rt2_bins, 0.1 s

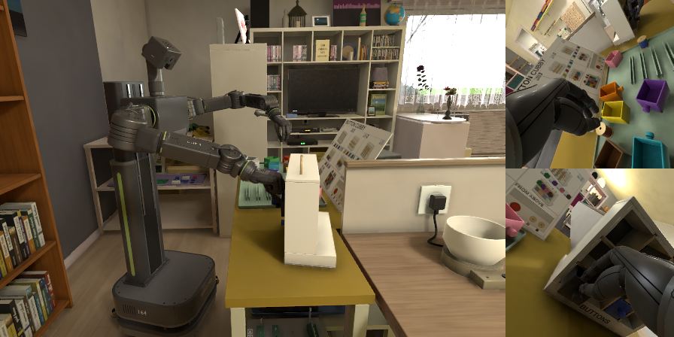R 665 -354 867, 41 1 -91, 91 0 41, 0, tips 13 33 105, 20 44 106, 6 45 105, -9 36 47, -18 35 43. L 583 160 953, 11 -9 -99, -76 64 -14, 6, tips 12 -31 104, 20 -48 105, 5 -49 105, -8 -34 55, -18 -33 50. Base. Camera 805 -1180 1200, -25 93 -27, 97 26 -2

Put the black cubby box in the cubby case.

0 128 128 129 128 120 134 255 127 124 129 129 130 129 129 130 128 128 128 128 128 128 128 128 128 128 128 128 128 239 128 128 128 128 128 128 128 128 128 128 128 128 128 128 128 128 128 128
